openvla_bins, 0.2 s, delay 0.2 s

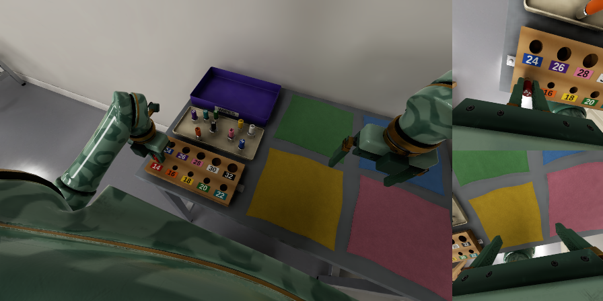R 305 46 435, 0 52 86, 92 34 -21, 110. L -212 21 598, 0 52 85, 92 33 -20, 17. Base. Camera 578, 0 -52 -86

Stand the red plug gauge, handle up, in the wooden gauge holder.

128 128 128 128 128 128 255 128 128 128 128 128 128 34 128 128 128
